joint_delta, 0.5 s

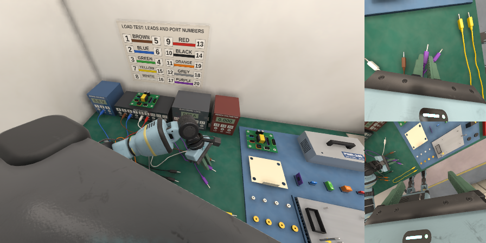R joints 130 43 -75 104 -61 115 -110, 377 -210 494, 0 0 -100, 0 -100 0, 110. L joints 44 27 -46 104 63 -84 -46, 401 66 62, -5 -49 -87, -99 13 -1, 11. Torso joints 493. Base. Head 28 47. Camera 116 37 617, 60 31 -73, 46 -89 0

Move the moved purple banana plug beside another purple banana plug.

R500500500500500500500500 L507540438546593423278489 B500500500
